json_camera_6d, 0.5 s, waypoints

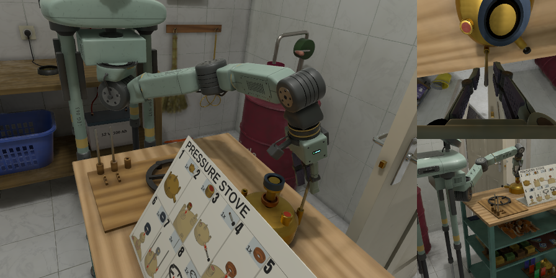R 240 101 695, 26 79 55, -26 -49 83, 27. Base. Camera 563, 7 -87 -49
{"arm": {"position": [0.240, 0.101, 0.695], "rotation": [-0.929, 0.360, -0.082, -0.263, -0.489, 0.832], "gripper": 0.027}, "base": [0.000, 0.000, 0.000]}

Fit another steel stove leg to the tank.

{"arm": {"position": [0.225, 0.044, 0.664], "rotation": [-0.905, 0.398, -0.148, -0.343, -0.481, 0.807], "gripper": 0.027}, "base": [0.000, 0.000, 0.000]}
